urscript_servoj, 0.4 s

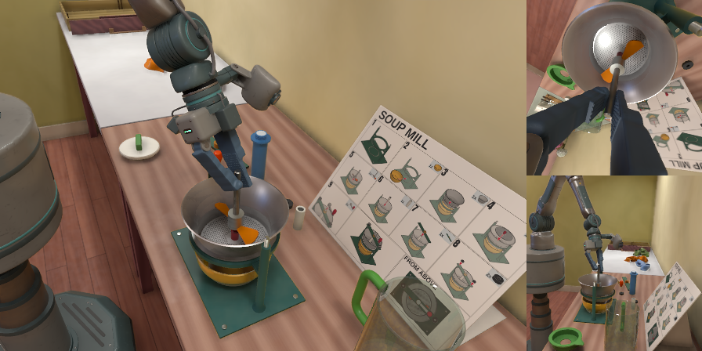R joints 59 30 119 -74 13 96, 287 -523 998, 5 -50 -87, 99 10 0, 11. Torso joints 256. Camera -125 -855 1413, 66 45 -60, 61 -79 8
servoj([1.0234, 0.5206, 2.0743, -1.2940, 0.2225, 1.6798])
rq_move(225)
set_torso([0.256])

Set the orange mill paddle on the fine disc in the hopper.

servoj([1.0246, 0.5229, 2.0772, -1.3120, 0.2205, 1.6975])
rq_move(255)
